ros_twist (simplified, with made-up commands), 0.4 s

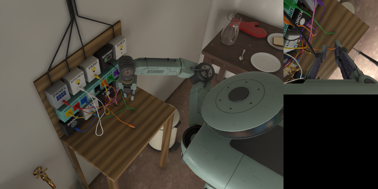R 655 -87 217, 11 -15 -98, -85 -53 -1, 23. Base. Camera 81 568 1250, 39 -51 -77, -80 -60 0

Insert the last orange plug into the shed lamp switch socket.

twist: {linear: {x: -0.086, y: 0.044, z: -0.116}, angular: {x: -0.13, y: -0.16, z: 1.75}}
gripper: {position: 0.023}
cmd_vel: {linear: {x: 0.000, y: 0.000}, angular: {z: 0.000}}
